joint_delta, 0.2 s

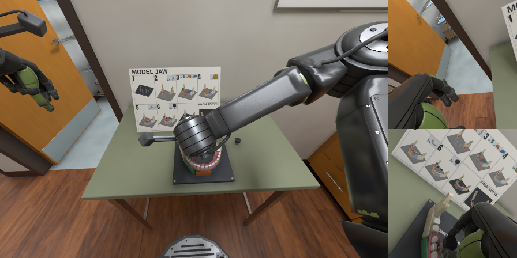R joints 118 15 -108 126 -111 81 -65, 388 0 976, 3 -2 -100, 100 -1 3, 10, tips 15 30 125, 15 65 126, 7 45 62, -10 43 56, -22 42 51. L joints 131 70 -96 112 79 -101 66, 434 371 1156, 1 1 -100, -86 -50 -2, 40, tips 15 -19 125, 24 -74 126, 6 -74 125, -10 -40 66, -22 -39 59. Torso joints 383. Base. Head -3 44. Camera 104 -1 1355, 72 -3 -70, -5 -100 0

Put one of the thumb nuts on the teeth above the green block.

R494498495501492499505490t501515496i502486496m500500501r500500500l500500500 Lt500500500i500500500m500499501r500500500l500500500 B500500500
